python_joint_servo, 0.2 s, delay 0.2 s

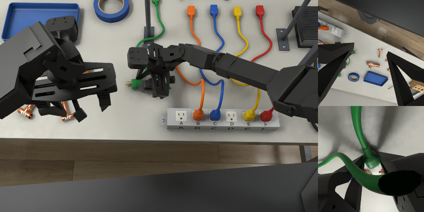R joints 43 46 74 44 39 -79, 443 10 17, 2 63 -78, -100 -2 -4, 26. L joints 59 12 69 2 99 64, 266 108 287, -3 -2 -100, -8 100 -2, 66. Camera 35 -15 840, 38 -3 -93, -8 -100 0
right.servo_j([0.750, 0.804, 1.289, 0.773, 0.689, -1.377])
right.gripper.move(0.026)
left.servo_j([1.036, 0.205, 1.202, 0.036, 1.731, 1.116])
left.gripper.move(0.066)

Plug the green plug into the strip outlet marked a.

right.servo_j([0.750, 0.804, 1.289, 0.773, 0.688, -1.378])
right.gripper.move(0.041)
